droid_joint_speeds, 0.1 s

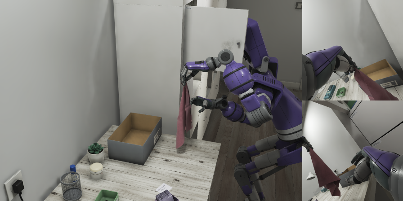R joints 35 -16 -40 118 -164 29 -140, 439 227 156, 17 98 -9, 90 -12 43, 50, tips 15 15 125, 21 79 125, 4 80 125, -13 80 122. L joints 52 94 37 107 80 -84 26, 458 460 402, 43 9 -90, -88 -19 -44, 0, tips 13 -50 123, 23 -51 126, 4 -47 125, -13 -46 122. Torso joints 258. Camera 165 1802 947, 29 -86 -43, -95 -32 -1

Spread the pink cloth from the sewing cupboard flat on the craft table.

[0.00, 0.00, 0.00, 0.00, 0.00, 0.00, 0.00, 0.48, 0.000, 0.000, 0.000, 0.000, 0.000, 0.000, 0.000, 0.000, 0.000, 0.000, 0.000, 0.000, 0.00, 0.00, 0.00, 0.00, 0.00, 0.00, 0.00, 1.00, 0.000, 0.000, 0.000, 0.000, 0.000, 0.000, 0.000, 0.000, 0.000, 0.000, 0.000, 0.000, 0.000]
